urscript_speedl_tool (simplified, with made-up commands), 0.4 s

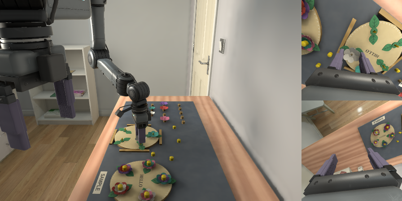R -175 157 297, 0 100 0, 30 0 96, 94. L -51 469 759, 0 100 0, -28 0 96, 48. Base. Camera 530, 0 37 93, 100 1 0

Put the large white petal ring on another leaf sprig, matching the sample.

right: speedl(in_tool([0.000, 0.000, 0.000, 0.00, 0.00, 0.00]), a=5)
right: rq_move(0)
left: speedl(in_tool([0.006, -0.002, 0.029, 0.00, 0.00, 0.00]), a=5)
left: rq_move(126)
set_base([0.000, 0.000, 0.000])
